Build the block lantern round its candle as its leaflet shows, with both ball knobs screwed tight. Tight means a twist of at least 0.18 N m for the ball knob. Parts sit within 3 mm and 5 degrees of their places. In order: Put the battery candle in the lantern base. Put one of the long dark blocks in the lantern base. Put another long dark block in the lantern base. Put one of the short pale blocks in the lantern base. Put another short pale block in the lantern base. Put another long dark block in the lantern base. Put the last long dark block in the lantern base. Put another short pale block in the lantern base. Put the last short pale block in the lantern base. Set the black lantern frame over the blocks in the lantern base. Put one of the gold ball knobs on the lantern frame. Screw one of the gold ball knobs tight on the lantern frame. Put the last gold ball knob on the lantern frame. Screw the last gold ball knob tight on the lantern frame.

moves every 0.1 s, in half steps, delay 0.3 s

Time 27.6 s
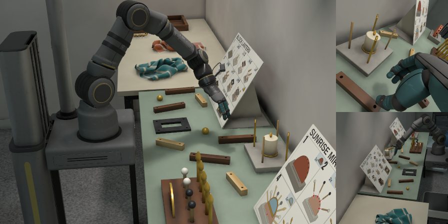C525 R543681634531595506516501401035t513516604i518563606m503563605e467586625

hold
hold
hold
R500510497
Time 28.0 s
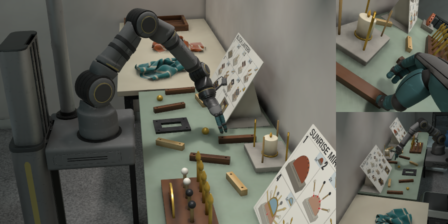C525 R542693634531595502507500400035t513516604i518563606m503563605e474594631

R498524496502502501500
R498542496
R497552497
R498550499
R498540499
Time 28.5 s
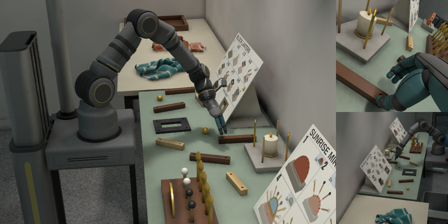C525 R541695633531595502507500400035t513516604i518563606m503563605e475595631

R500524497
hold
hold
R501500498t500502500i500496500m500497500
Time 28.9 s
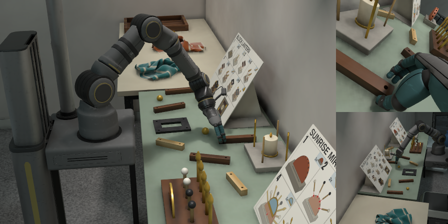C525 R541703633530595502506500400035t513516604i518563606m503563605e477600634

Rt500508500i500490500m500491500
Rt500511500i500486500m500488500
Rt500511500i500493499m500489499
Rt500506500i500496499m500494499
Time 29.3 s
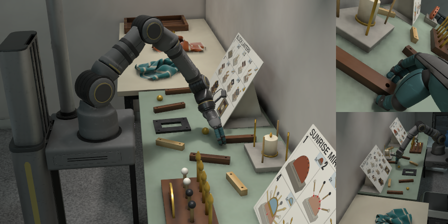C525 R541704633531595502506500400034t513516604i518562606m503562605e478601634

Rt500506498i499493498m500498499
Rt501514495i499488496m501496497
Rt502520493i499485495m501494497
R500498500t502520493
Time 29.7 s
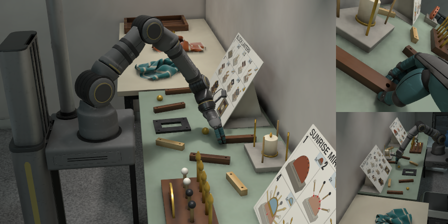C525 R541704633531595502506500400019t513522605i518553606m503553606e478601634

R501490498t502521493i499485495m500493498
R501478498
R500460497t502520493
R500448497
